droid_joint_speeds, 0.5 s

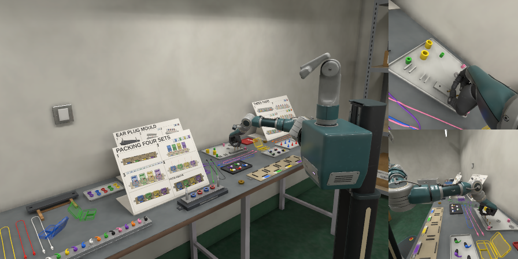R joints 120 117 -113 80 62 -57 24, 269 -752 36, 0 1 -100, 58 -81 0, 0, tips 18 37 105, 19 52 107, 6 45 63, -10 41 57, -22 42 51. Torso joints 609. Base. Camera 542 991 668, -1 -96 -27, -100 2 -5

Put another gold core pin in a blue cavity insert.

[-0.05, -0.02, 0.18, 0.03, 0.02, -0.14, -0.03, 1.00, 0.000, 0.000, 0.000, 0.000, 0.000, 0.000, 0.000, 0.002, -0.002, 0.001, 0.003, -0.002, 0.000, 0.000, 0.000, 0.000, 0.000, 0.000, 0.000]
